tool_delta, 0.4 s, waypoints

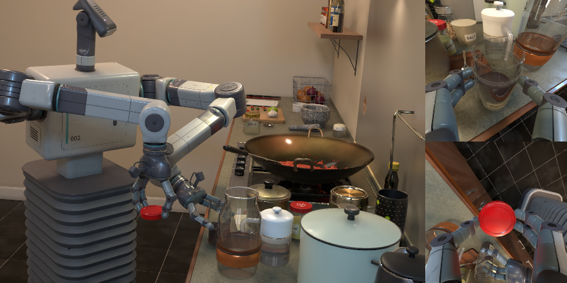R -127 551 1357, 0 100 0, -81 0 58, 55, tips 0 -35 145, 12 38 146, -12 36 146. L 42 637 1506, 74 44 -51, -56 -1 -83, 78, tips 0 48 146, 12 -47 147, -12 -46 147. Camera 701, 1 26 97, 100 -4 0

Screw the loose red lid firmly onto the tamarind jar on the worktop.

R500500500500500500485t500524494i500478496m500481496 L490501504498530501501t500500500i500500500m500499500
